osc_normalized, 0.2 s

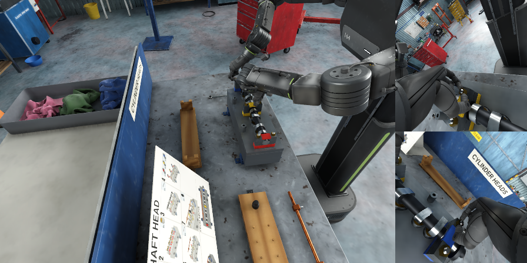R 497 -178 179, -1 -1 -100, 99 11 -1, 6, tips 15 26 90, 15 51 92, 6 38 53, -8 36 47, -18 35 42. L 447 -2 179, 0 1 -100, 64 77 1, 6, tips 16 -25 90, 16 -50 92, 6 -37 53, -8 -36 46, -19 -35 42. Base. Camera 710 674 773, 0 -68 -73, -99 9 -9

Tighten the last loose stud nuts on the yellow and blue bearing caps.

[-0.007, 0.008, -0.005, 0.002, 0.004, 0.617, 0.73, 0.000, -0.018, 0.000, 0.000, 0.010, 0.000, 0.000, 0.000, 0.000, 0.000, 0.000, 0.000, 0.000, 0.000, 0.000, 0.006, 0.002, -0.002, 0.009, -0.004, 0.615, 0.72, -0.006, 0.017, 0.000, -0.007, -0.022, 0.000, 0.000, 0.000, 0.011, 0.000, 0.004, 0.011, 0.002, 0.003, 0.011, 0.000, 0.000, 0.000]
